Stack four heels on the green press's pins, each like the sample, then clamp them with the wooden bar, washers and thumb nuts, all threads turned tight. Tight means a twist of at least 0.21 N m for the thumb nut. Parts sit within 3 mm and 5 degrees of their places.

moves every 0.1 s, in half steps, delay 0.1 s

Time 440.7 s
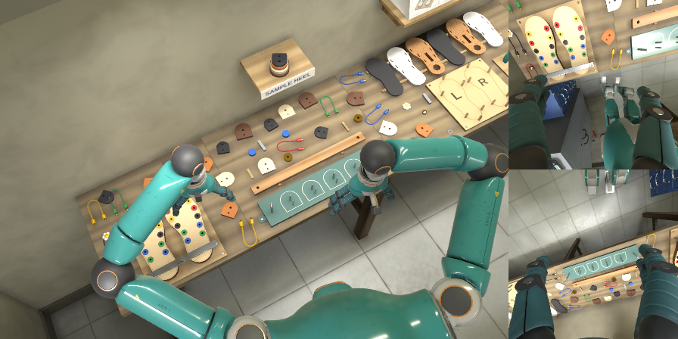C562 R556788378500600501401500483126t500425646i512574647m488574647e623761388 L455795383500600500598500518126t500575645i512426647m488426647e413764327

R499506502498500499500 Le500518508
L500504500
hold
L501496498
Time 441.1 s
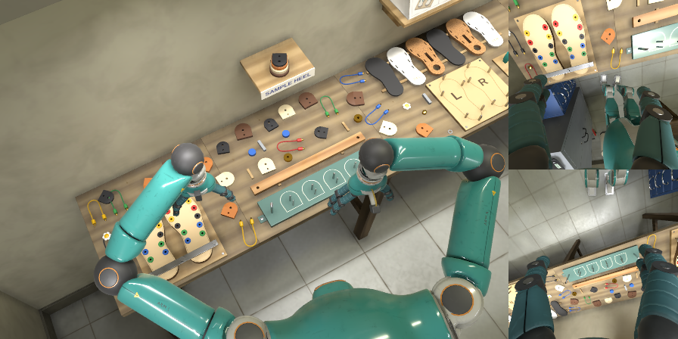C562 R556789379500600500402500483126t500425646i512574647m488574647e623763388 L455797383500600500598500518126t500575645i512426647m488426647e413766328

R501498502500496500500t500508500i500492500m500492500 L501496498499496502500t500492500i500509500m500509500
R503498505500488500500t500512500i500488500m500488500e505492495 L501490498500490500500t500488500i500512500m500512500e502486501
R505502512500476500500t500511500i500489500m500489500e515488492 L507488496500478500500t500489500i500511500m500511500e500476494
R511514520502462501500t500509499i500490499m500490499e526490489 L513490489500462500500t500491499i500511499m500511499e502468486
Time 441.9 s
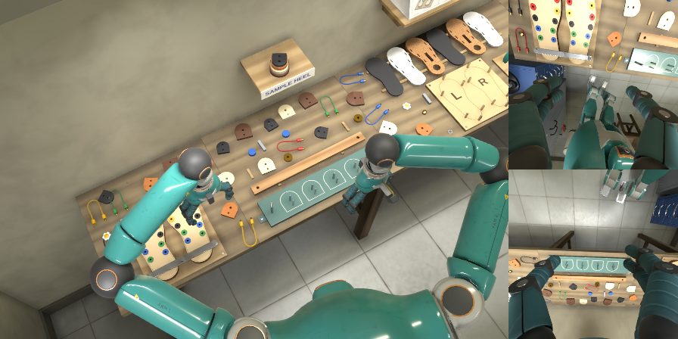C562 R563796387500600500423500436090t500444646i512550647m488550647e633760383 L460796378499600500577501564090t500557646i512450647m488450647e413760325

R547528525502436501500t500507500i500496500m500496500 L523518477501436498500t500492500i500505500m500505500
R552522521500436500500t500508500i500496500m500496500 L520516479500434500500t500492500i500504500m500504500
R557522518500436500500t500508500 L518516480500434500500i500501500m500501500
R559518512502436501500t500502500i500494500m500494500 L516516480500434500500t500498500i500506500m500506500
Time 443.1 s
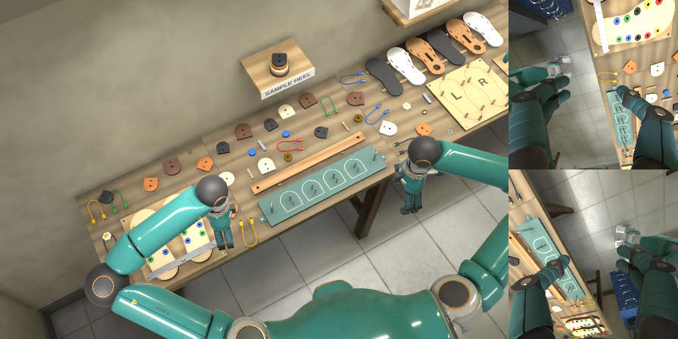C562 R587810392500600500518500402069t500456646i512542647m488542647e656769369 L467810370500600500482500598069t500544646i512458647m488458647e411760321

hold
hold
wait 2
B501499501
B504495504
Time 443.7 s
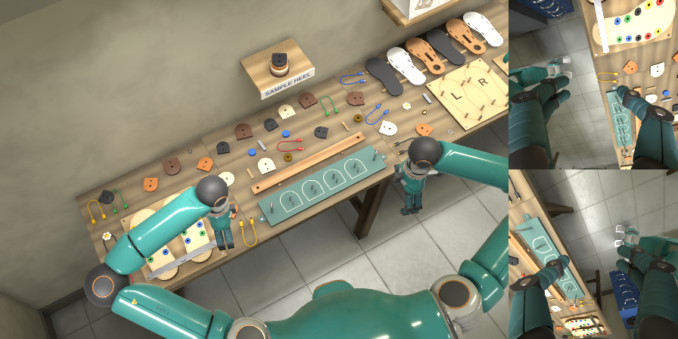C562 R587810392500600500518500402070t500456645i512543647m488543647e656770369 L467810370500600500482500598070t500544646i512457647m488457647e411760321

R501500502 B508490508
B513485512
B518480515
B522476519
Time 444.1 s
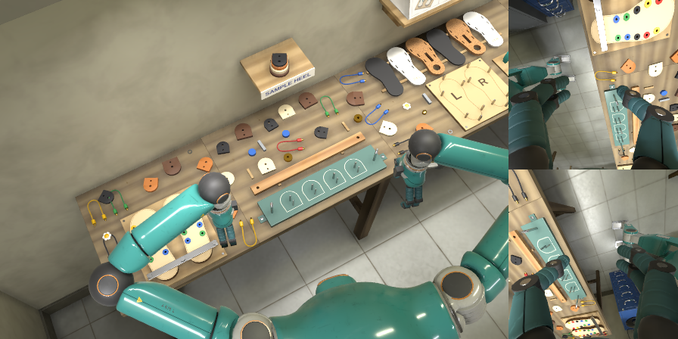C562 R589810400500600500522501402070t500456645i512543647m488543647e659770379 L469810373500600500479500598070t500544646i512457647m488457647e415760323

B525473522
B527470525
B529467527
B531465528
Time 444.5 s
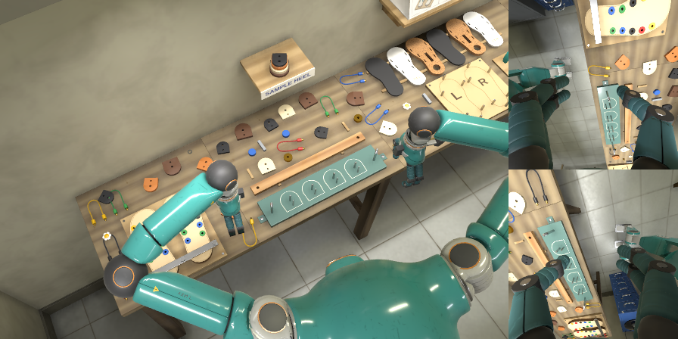C562 R591810417500600500529500404070t500456645i512543647m488543647e662770402 L473810382500600500471500596070t500544646i512457647m488457647e423760327

B532465528
B532465529
B531465528
B530466527
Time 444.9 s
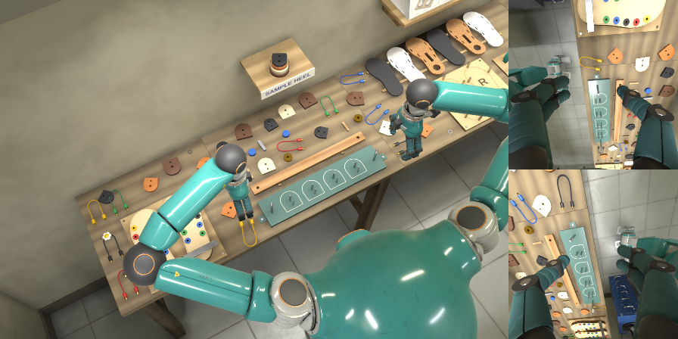C562 R592810438500600500537500407070t500456645i512543647m488543647e664770428 L478810392500600500463500593070t500544646i512457647m488457647e433760333

B528469526
B526471524
B523474521
B520478517
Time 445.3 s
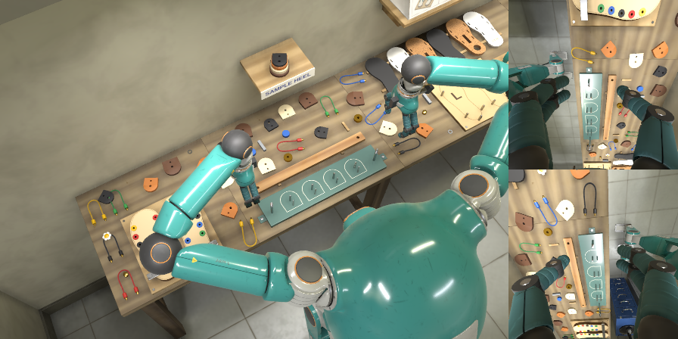C562 R591810455500600500544500410070t500456645i512543647m488543647e664770451 L481810401500600500456500590070t500544646i512457647m488457647e440760339

B516483514
B511488510
B506493506
hold
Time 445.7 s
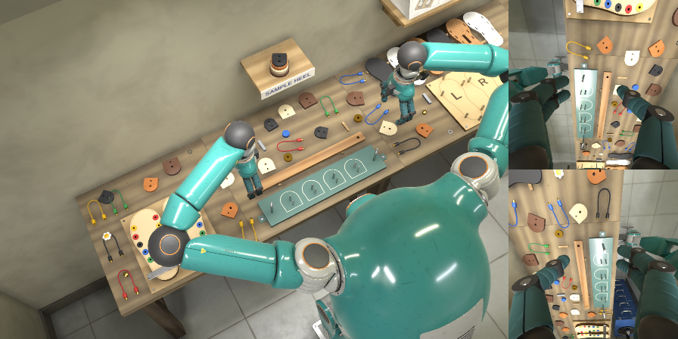C562 R590810463500600500547500412070t500456645i512543647m488543647e663770461 L482810405500600500453500588070t500544646i512457647m488457647e443760342

hold
hold
hold
hold
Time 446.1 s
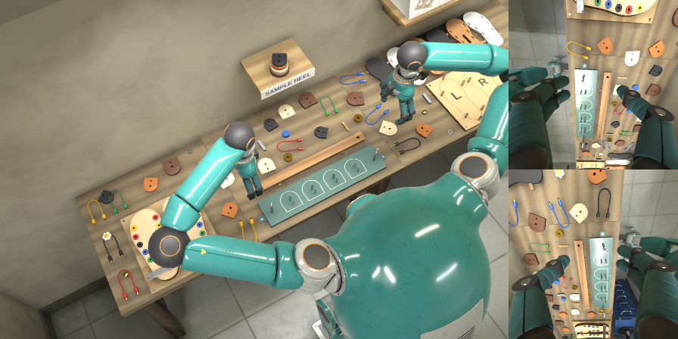C562 R590810462500600500547500412070t500456645i512543647m488543647e663770461 L482810405500600500453500588070t500544646i512457647m488457647e443760341

R496500507500510500500t500501500i500499500m500499500
R489502517502522501500
R473524538501536503500
R456552557501548506500
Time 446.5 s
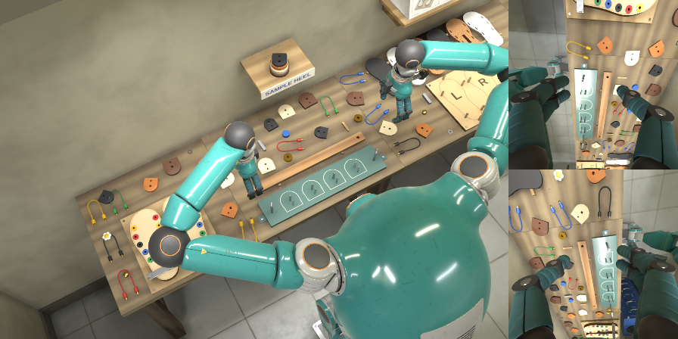C562 R587812466499600501532501405069t500457645i512542647m488542647e660771462 L482810405500600500453500588070t500544646i512457647m488457647e443760341

R444568568501554506500
R436572570502554504500
R431574570504554505500
R427572569503554507500
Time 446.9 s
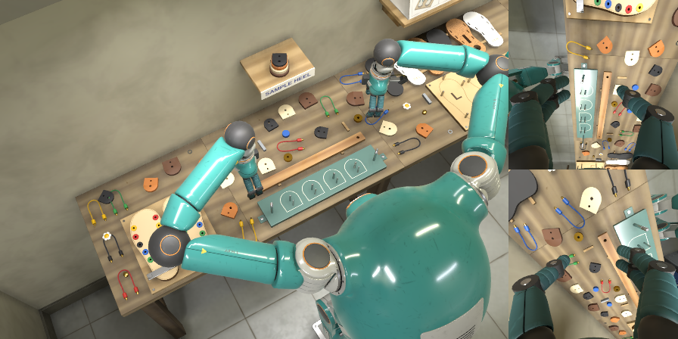C562 R574827482496600503492503400068t500457645i512542647m488542647e649780468 L482810405500600500453500588070t500544646i512457647m488457647e443760341

R421570568501554506500e424536518
R417566566500554504500
R413560565498554503500
R410558561498556503500
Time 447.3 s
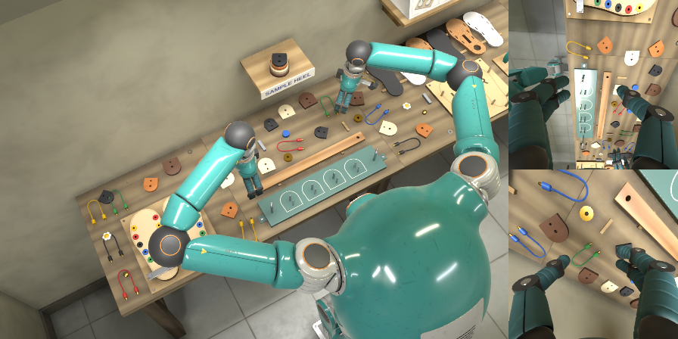C562 R556841497495600504453501412068t500457645i512542647m488542647e629789471 L482810405500600500453500588070t500544646i512457647m488457647e443760342

R408552557498558503500
R409546553498558503500
R423540541501552503500
R441532529501544503500
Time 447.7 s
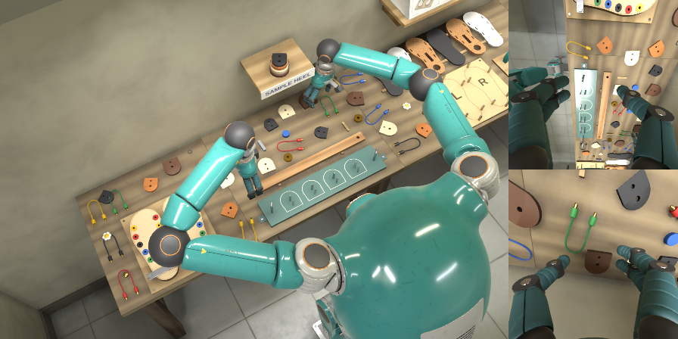C562 R537851508495600504421498439068t500457645i512542647m488542647e605794468 L482810405500600500453500588070t500544646i512457647m488457647e443760342

R466524516499530502500
R484514506500518500500
R496508502502508501500
R499502502
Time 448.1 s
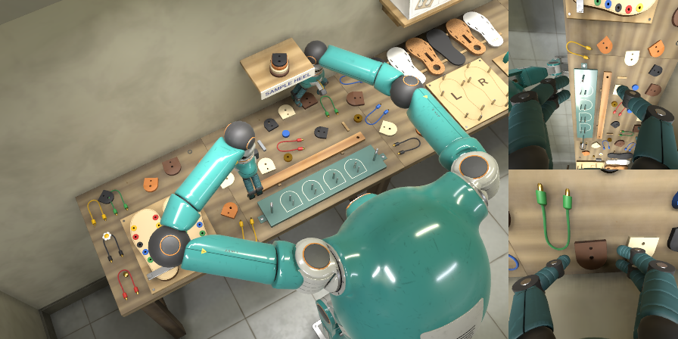C562 R532855510494600505412497453068t500457645i512542647m488542647e597795465 L482810405500600500453500588070t500544646i512457647m488457647e443760341

hold
hold
hold
R509494497
R523490494
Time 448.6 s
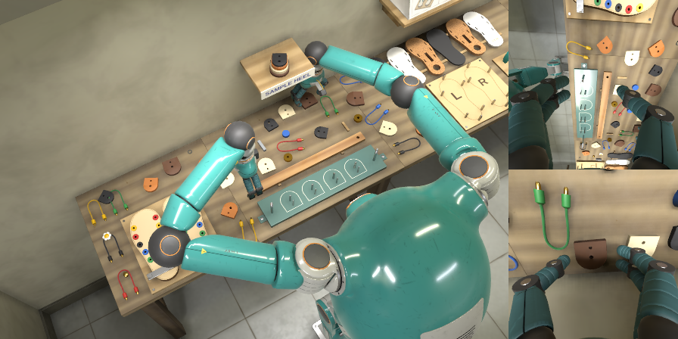C562 R533855510494600505412497452068t500457645i512542647m488542647e598795466 L482810405500600500453500588070t500544646i512457647m488457647e443760341

R555488485498500499500
R587486475e610494526
R610484466497500498500e632490521
R621482457e637488510
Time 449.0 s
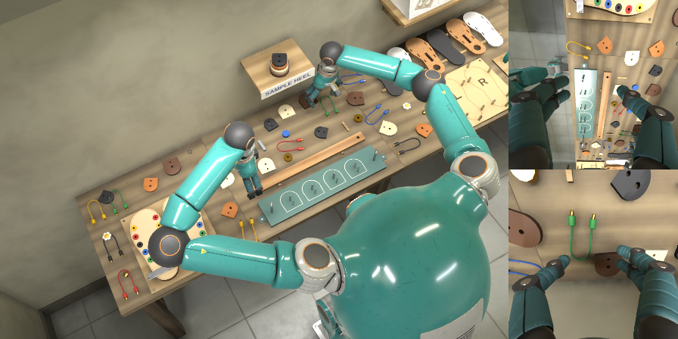C562 R550852505495600504412498453068t500457645i512542647m488542647e620794470 L482810405500600500453500588070t500544646i512457647m488457647e443760341

R624480449495500497500
R620472444495500497500
R605474444493500496500
R586476448
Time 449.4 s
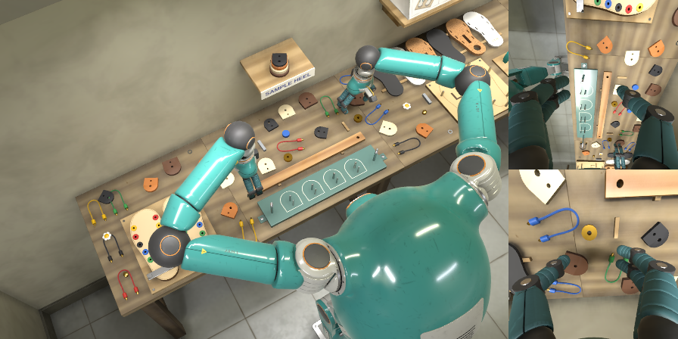C562 R576847493497600501412498453068t500457645i512542647m488542647e647790468 L482810405500600500453500588070t500544646i512457647m488457647e443760341

R557490460497500498500
R529506474497500498500
R509510489
hold
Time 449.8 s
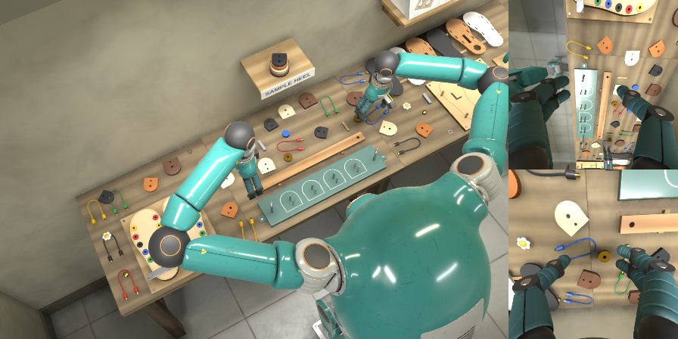C562 R584847487499600500412499453068t500457645i512542647m488542647e656789465 L482810405500600500453500588070t500544646i512457647m488457647e443760341

R500500500
hold
R500500500
B500503500
B501509500
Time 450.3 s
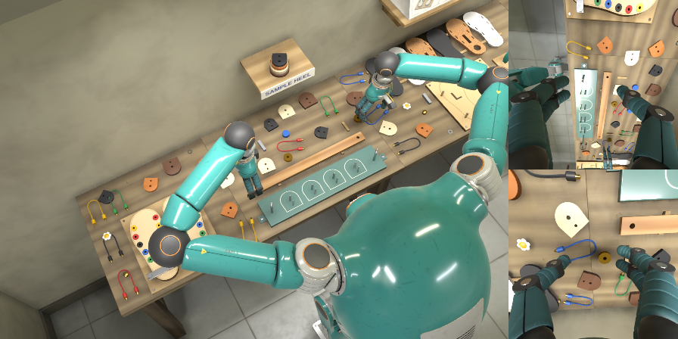C562 R584847487499600499412498453068t500457645i512542647m488542647e656789465 L482810405500600500453500588070t500544646i512457647m488457647e443760341

B501515500
B502522500
B503527500
B503531500
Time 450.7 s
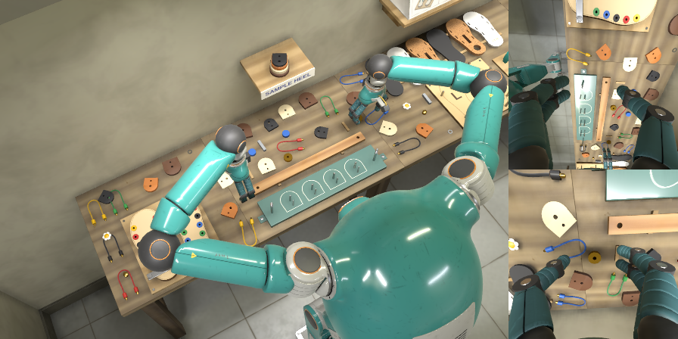C562 R576847483499600499412498453068t500457645i512542647m488542647e647789462 L473810401499600500453500588070t500544646i512457647m488457647e435760338

B503533500
B504533500
B504532500
B503530500
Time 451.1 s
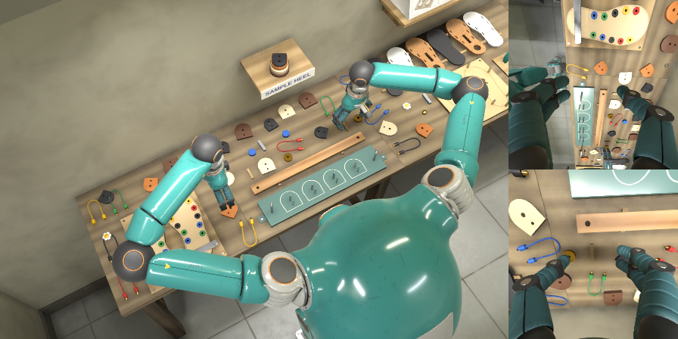C562 R562847478499600499412499453068t500457645i512542647m488542647e634789456 L460810396500600500453500588070t500544646i512457647m488457647e421760333

B502526500
B502522500
B502516500
B501509500
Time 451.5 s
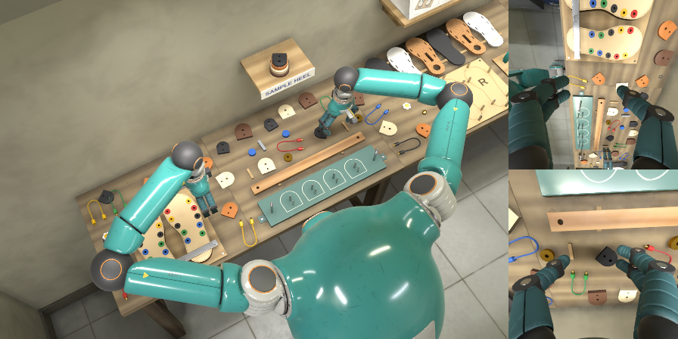C562 R552847474499600500412499453068t500457645i512542647m488542647e624789452 L450810392500600500453500588070t500544646i512457647m488457647e412760329

hold
hold
hold
hold
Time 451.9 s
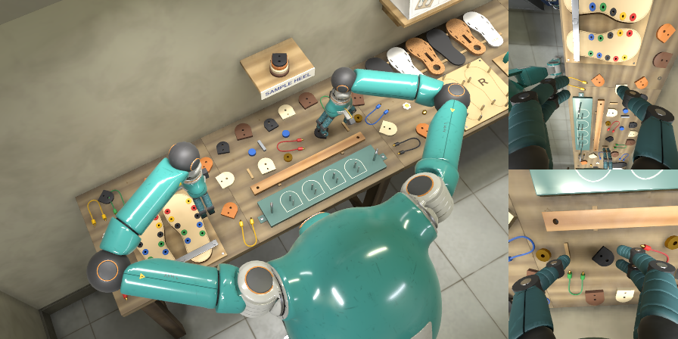C562 R552847474499600499412499453068t500457645i512542647m488542647e624789452 L450810392500600500453500588070t500544646i512457647m488457647e411760328

hold
R500492500 L497488501500496500500t500499500i500501500m500501500
R505480496 L496482502500488500500t500495500i500504500m500504500
R521458483 L483504515500466500500t500499500i500501500m500501500
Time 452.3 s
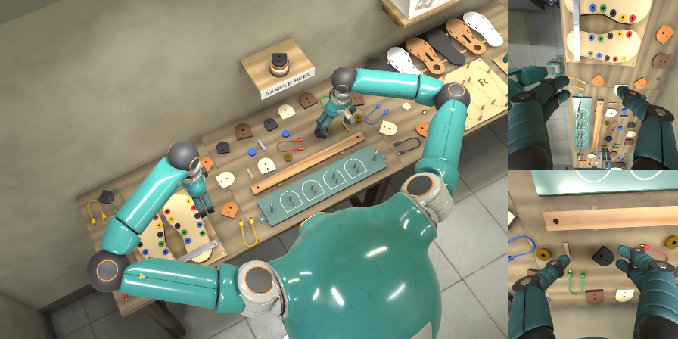C562 R552845473499600499412499453068t500457645i512542647m488542647e624788452 L449808392500600500450500586068t500543646i512458647m488458647e411759329

R542442465501500498500 L468534532500444500500
R561442446 L458558547500436500500
R569448433 L452570559501436498500i500499500m500499500
R563454436499500497500 L449572572501440498500
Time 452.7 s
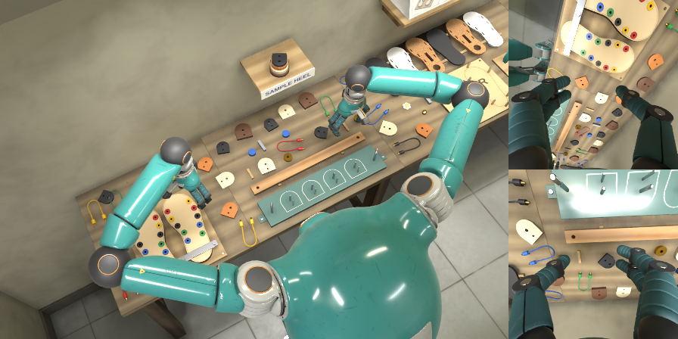C562 R564833462499600500412499453068t500457645i512542647m488542647e637778445 L441819402500600499417501556067t500543646i512459647m488459647e411764333

R547460449 L447570582500442500500
R528484468 L445566588500444500500e510530566
R513506484 L445560593502448501500e515528569
R503510495 L445554596502450501500
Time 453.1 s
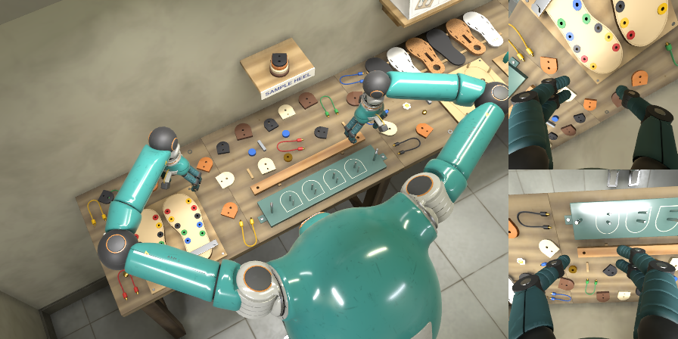C562 R571829454500600501412500453068t500457645i512542647m488542647e644773440 L429833420501600499401501517067t500543646i512459647m488459647e413771348

L446554598501450498500
R500500500500498500500 L449552598503452499500
R500500500 L453554591502454501500
R500500500500500500500 L464554574500460500500
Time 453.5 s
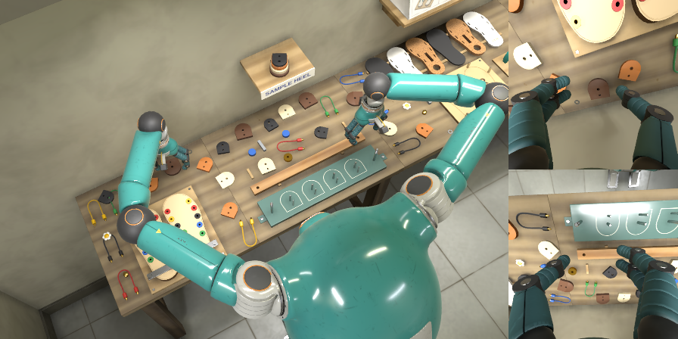C562 R571830454500600500412500452068t500457645i512542647m488542647e644773440 L418845441502600499402502480067t500543646i512459647m488459647e421780367

L475552553500468500500
L486540529502480501500
L495524511502490501500
L499510502502496501500
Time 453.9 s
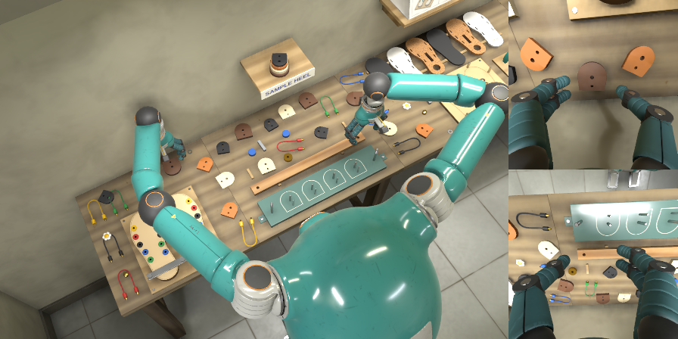C562 R571830454500600500412500452068t500457645i512542647m488542647e644773440 L414854448502600499407502464067t500543646i512459647m488459647e428786376

hold
hold
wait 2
L502508504
L503518507502502501500
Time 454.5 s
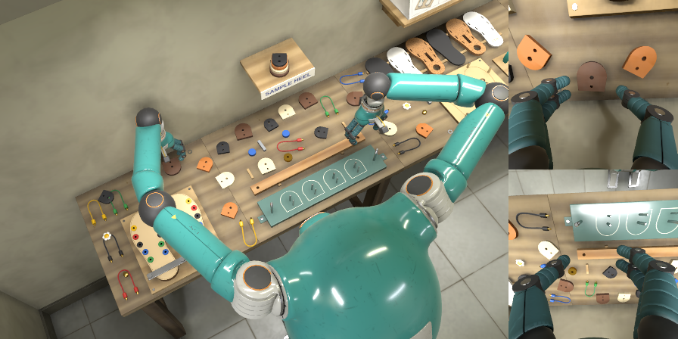C562 R571830454500600500412500452068t500457645i512542647m488542647e644773440 L414855448502600500407502463067t500543646i512459647m488459647e428786376

L503530507
L502536504
L502534501
L499526502
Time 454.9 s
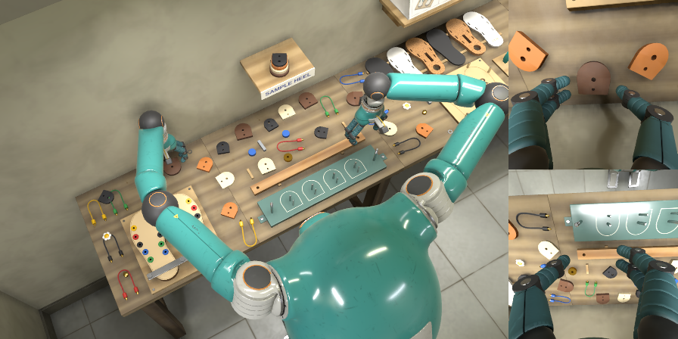C562 R571830454500600500412500452068t500457645i512542647m488542647e644773440 L415862449502600500407501464067t500543646i512459647m488459647e429790377

L499518502
L500512500t500496500i500504500m500504500
L500506500t500495500i500505500m500505500
L500504500i500505500m500505500
